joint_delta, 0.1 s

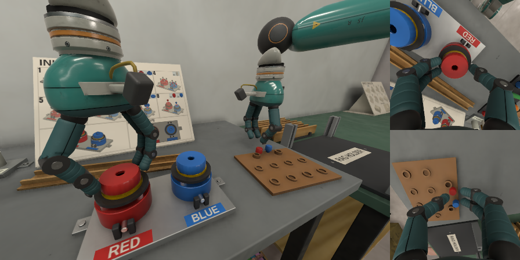R joints 69 82 -59 109 -90 85 -126, 434 -340 66, 0 -2 -100, 98 -17 0, 20, tips 0 -19 145, 12 18 147, -12 18 147. L joints 97 37 -75 107 -90 88 -147, 384 2 86, 0 0 -100, -53 85 0, 52, tips 0 35 145, 12 -33 146, -12 -34 146. Torso joints 468. Base. Head -23 20. Camera 193 -37 208, 86 -37 -34, -40 -92 0

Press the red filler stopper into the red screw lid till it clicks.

R500500500500500500500501t500500500i500500500m500500500 L498499502500499501791502t500501500i500499500m500499500 E501500
